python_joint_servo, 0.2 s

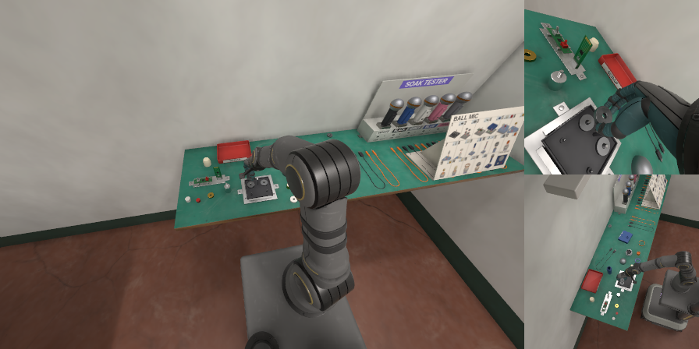R joints -17 17 -6 119 22 10 -23, 496 107 868, -3 0 -100, 97 24 -3, 27, tips 13 15 104, 20 56 105, 6 54 105. Torso joints 495. Base. Camera 14 145 1461, 62 -12 -78, -18 -98 0
arm.servo_j([-0.291, 0.292, -0.105, 2.074, 0.387, 0.178, -0.403])
arm.gripper.move(0.027)
arm.move_thumb(0.013, 0.015, 0.104)
arm.move_index(0.020, 0.056, 0.105)
arm.move_middle(0.006, 0.054, 0.105)
torso.move(0.495)
base.move(0.000, 0.000, 0.000)

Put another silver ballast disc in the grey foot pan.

arm.servo_j([-0.216, 0.342, -0.025, 2.082, 0.427, 0.117, -0.457])
arm.gripper.move(0.012)
arm.move_thumb(0.013, 0.022, 0.103)
arm.move_index(0.020, 0.052, 0.104)
arm.move_middle(0.005, 0.051, 0.103)
